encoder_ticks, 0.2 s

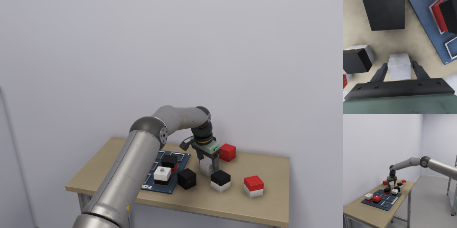R joints 2 64 -11 48 5 58 27, 778 -107 29, 16 -12 -98, 58 81 0, 70. Torso joints 463. Base. Camera -368 -335 775, 87 28 -41, 29 -96 -4
2075,2779,1927,2594,2100,2708,2359,70,463,0,0,2048

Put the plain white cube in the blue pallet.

2075,2780,1927,2597,2100,2703,2359,70,463,0,0,2048
